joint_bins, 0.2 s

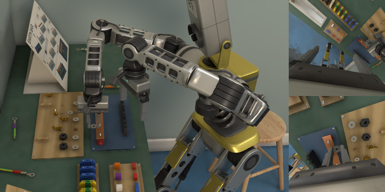R joints 102 47 -105 108 -85 82 -1, 424 -193 76, 0 -1 -100, 88 -48 1, 23. L joints 132 19 -101 85 -51 97 -115, 401 46 311, 0 0 -100, 0 -100 0, 110. Torso joints 338. Base. Camera 999 986 1152, -46 -67 -58, -84 54 4

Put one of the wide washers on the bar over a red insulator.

126 118 130 133 127 127 146 0 128 128 128 128 128 128 128 255 128 128 128 128
